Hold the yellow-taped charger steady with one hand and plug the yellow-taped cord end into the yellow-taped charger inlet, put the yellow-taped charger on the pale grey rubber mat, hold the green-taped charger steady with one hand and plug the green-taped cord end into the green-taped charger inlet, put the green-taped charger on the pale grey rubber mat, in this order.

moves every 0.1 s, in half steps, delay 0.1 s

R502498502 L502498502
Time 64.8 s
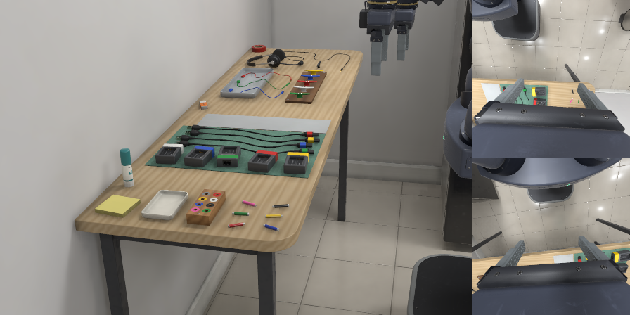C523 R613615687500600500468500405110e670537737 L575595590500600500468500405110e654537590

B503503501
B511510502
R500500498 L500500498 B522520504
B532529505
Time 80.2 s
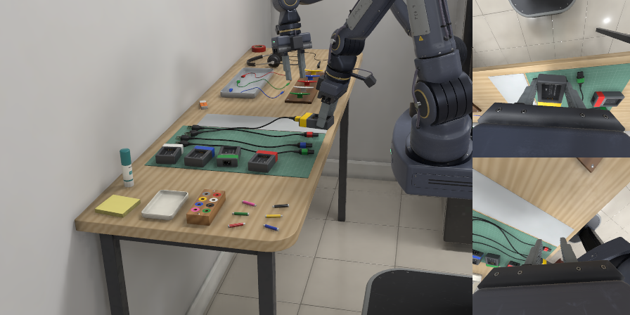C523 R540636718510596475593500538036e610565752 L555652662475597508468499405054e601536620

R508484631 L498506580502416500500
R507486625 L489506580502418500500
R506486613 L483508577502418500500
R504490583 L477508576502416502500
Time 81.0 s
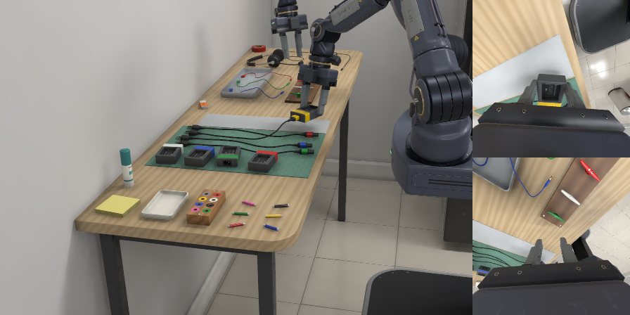C523 R542632756510596475593500538036e613570758 L547656694484596479579500439054e603561660

L472508542502456502500
R502496498 L485512527502476502500
L493516514
L499522506500498500500
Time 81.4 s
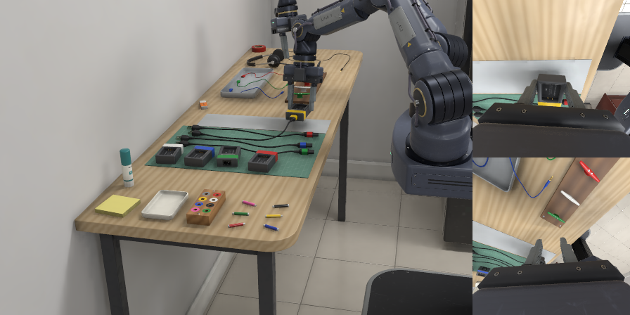C523 R542631756510596476593500538036e613570758 L542659703490597476593500464054e598570666

L500526500
L502524498
L502518498
L502510498
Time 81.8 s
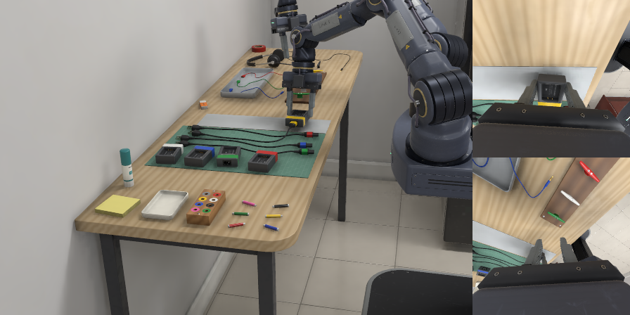C523 R541631756510596476593500538036e613570758 L542664703491597476593500464054e597573667

hold
hold
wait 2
L499498496
R501498496
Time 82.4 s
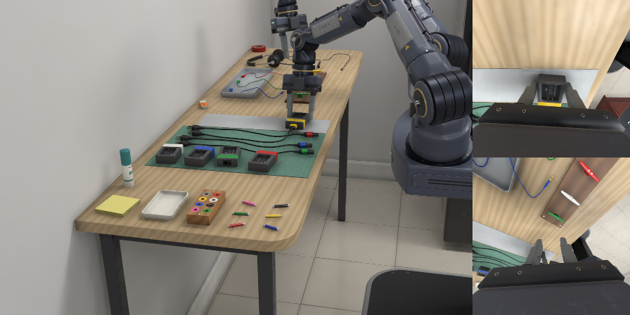C523 R542631756510596476593500538036e613570758 L542665703491597476593500464054e597573667

hold
L501498496
hold
hold
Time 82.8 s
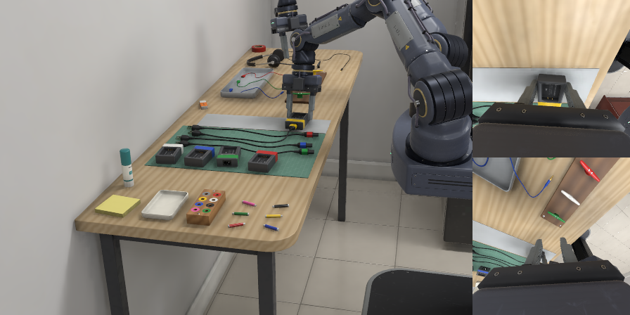C523 R541631756510596476593500538036e613570758 L542665703491597476593500464054e597573667

hold
L502500498500500500514
L502500498500500500512
hold
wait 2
